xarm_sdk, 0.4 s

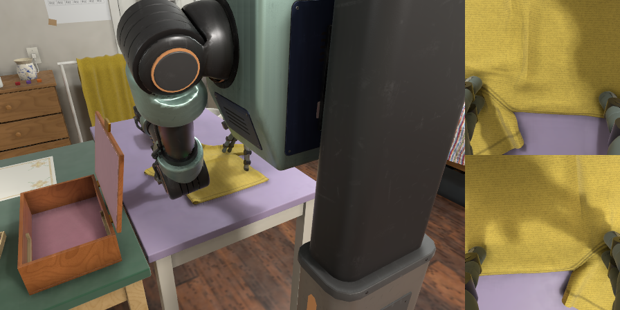R 546 -113 19, 2 26 -97, 100 0 2, 126, tips 0 -72 147, 12 74 147, -12 74 146. L 546 101 19, 3 -29 -96, -100 0 -3, 126, tips 0 72 146, 12 -73 147, -12 -73 147. Base. Camera -369 362 563, 79 -40 -46, -46 -89 -3
right.set_servo_cartesian([546.3, -112.8, 19.4, 178.6, -15.1, 90.5])
right.set_gripper_position(850)
right.move_thumb(0.0, -72.3, 146.6)
right.move_index(11.5, 73.9, 146.6)
right.move_middle(-11.5, 74.1, 146.3)
left.set_servo_cartesian([545.9, 100.8, 18.9, -178.2, -16.9, -90.3])
left.set_gripper_position(850)
left.move_thumb(0.0, 72.3, 146.3)
left.move_index(11.5, -72.9, 146.6)
left.move_middle(-11.5, -72.9, 146.7)
base.move(0.0, 0.0, 0.0)

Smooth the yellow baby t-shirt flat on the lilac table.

right.set_servo_cartesian([546.9, -112.8, 54.3, 178.3, -15.1, 90.5])
right.set_gripper_position(848)
right.move_thumb(0.0, -74.0, 145.6)
right.move_index(11.5, 73.5, 146.7)
right.move_middle(-11.5, 74.0, 146.4)
left.set_servo_cartesian([546.6, 100.9, 53.5, -177.8, -16.9, -90.3])
left.move_thumb(0.0, 72.8, 145.7)
left.move_index(11.5, -72.8, 146.7)
left.move_middle(-11.5, -72.6, 146.4)
base.move(0.2, 0.1, 0.0)
